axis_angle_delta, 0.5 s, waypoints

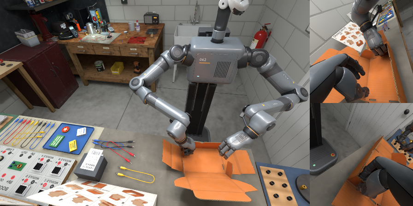R 487 -133 42, 5 -23 -97, -19 95 -24, 0, tips 16 40 123, 24 54 123, 6 54 123, -13 53 120. L 507 71 123, 9 -14 -99, -56 81 -17, 31, tips 16 -23 123, 26 -71 125, 6 -71 125, -15 -71 121. Base. Camera 920 -189 831, -70 -15 -70, -16 99 -4

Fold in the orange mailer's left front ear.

right position: 0.0 -0.2 -1.1; rotation: -0.71 0.60 -0.37 0.6; gripper: 0.0; thumb: 0.6 3.2 -1.8; index: -0.2 -1.8 -0.9; middle: 0.0 -0.7 -0.3; ring: 0.0 -0.3 -0.1
left position: -5.3 6.2 -0.4; rotation: -0.62 -0.29 -0.73 15.9; gripper: 3.9; thumb: 0.0 0.5 0.1; index: 0.0 -0.4 0.0; middle: 0.0 -0.4 0.0; ring: 0.0 -0.4 0.0
base: 0.0 0.0 0.0
